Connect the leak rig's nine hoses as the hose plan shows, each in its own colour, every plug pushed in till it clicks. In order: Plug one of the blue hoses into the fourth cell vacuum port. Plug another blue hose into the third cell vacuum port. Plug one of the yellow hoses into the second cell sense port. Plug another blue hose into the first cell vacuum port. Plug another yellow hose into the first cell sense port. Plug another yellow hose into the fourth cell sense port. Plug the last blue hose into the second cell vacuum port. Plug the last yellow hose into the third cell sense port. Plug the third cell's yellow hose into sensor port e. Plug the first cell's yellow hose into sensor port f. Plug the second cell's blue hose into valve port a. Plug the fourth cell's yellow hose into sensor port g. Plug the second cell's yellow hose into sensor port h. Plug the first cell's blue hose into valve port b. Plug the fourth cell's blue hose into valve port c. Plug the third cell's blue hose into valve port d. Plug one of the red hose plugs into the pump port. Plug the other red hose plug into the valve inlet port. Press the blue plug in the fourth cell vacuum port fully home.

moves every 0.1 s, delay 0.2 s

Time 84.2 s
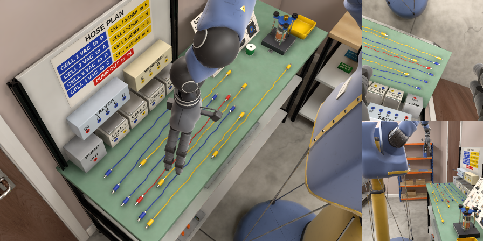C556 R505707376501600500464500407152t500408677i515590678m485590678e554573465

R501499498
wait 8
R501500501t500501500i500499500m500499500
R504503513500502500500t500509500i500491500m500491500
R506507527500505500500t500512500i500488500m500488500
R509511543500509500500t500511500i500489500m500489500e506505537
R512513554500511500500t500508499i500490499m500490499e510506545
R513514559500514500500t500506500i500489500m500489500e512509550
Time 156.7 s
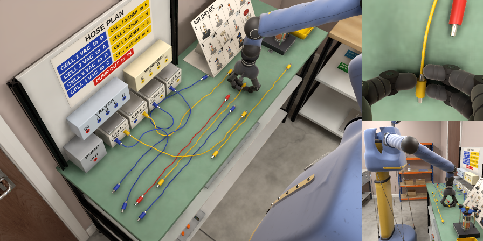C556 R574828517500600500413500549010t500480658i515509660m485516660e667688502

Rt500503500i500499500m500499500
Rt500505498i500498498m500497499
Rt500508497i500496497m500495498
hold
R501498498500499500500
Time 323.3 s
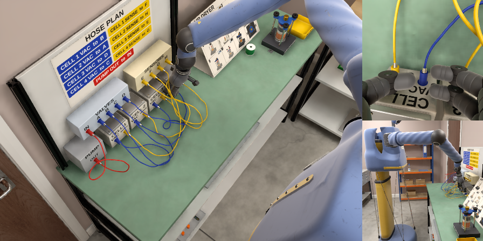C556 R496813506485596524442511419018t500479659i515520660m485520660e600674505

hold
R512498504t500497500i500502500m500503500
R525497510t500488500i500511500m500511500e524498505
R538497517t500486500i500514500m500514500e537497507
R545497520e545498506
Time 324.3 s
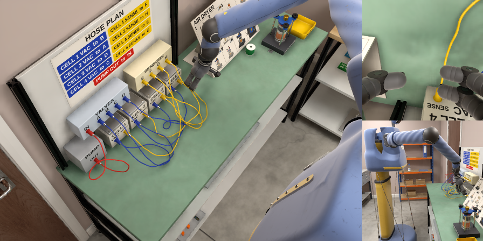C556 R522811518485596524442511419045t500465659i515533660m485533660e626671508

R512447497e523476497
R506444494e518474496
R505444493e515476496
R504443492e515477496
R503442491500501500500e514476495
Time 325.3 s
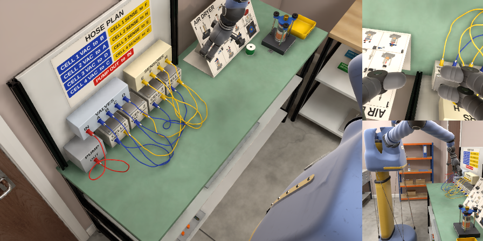C556 R534759513481595525441509420046t500465659i515533660m485534660e652646504

R473472457500501505500e482486500
R475474459500501505500e481486499
R478477463499501505500e483488498
R480479467499500504500
R484482472500500503500
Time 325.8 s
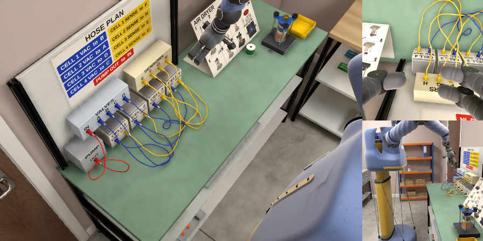C556 R520744492473593526439504421046t500465659i515533660m485534660e642638504

R487486478500500502500
R491490484
R495494491
R499497496
hold
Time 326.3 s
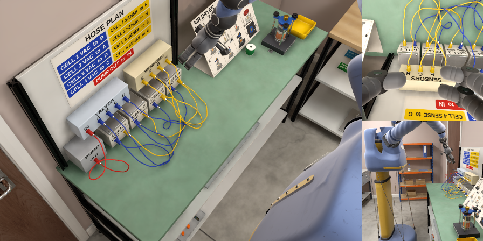C556 R512735479469591526438501422046t500465659i515533660m485534660e633632502

R501498498500500501500
R500498498
hold
hold
hold
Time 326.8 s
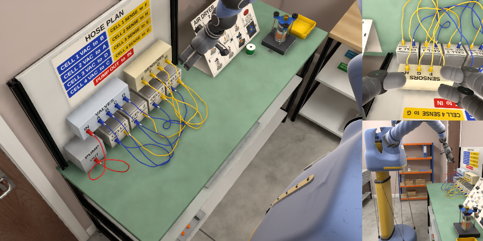C556 R512735478468591525438500422046t500465659i515533660m485534660e633632502

hold
hold
hold
hold
hold
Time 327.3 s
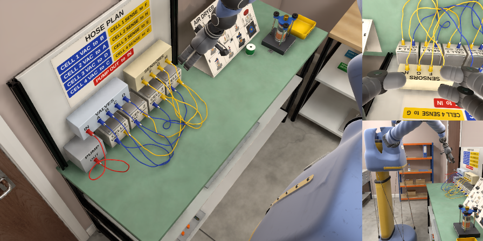C556 R512735478468591525438500422046t500465659i515533660m485534660e633632502

hold
hold
hold
hold
hold
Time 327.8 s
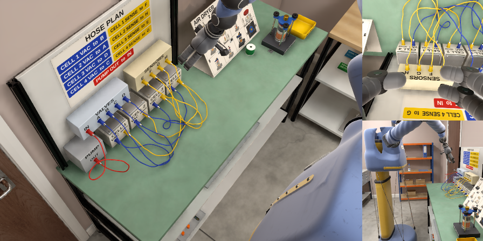C556 R512735478468591525438500422046t500465659i515533660m485534660e633632502

done
